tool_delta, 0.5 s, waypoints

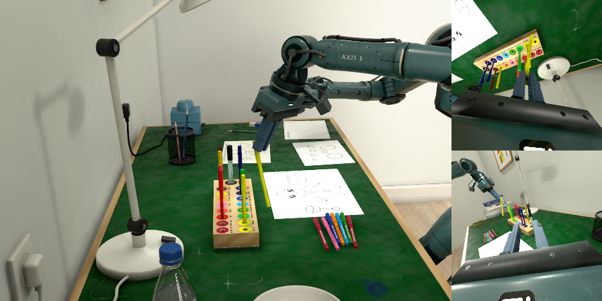R 139 416 1565, -57 0 -82, -82 1 57, 26. L 56 379 1120, -38 92 11, -58 -15 -80, 8. Base. Camera 594, -1 33 94, 100 4 0

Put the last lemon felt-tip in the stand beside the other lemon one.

R500500500500500500500 L516541524503469471492 B500500500
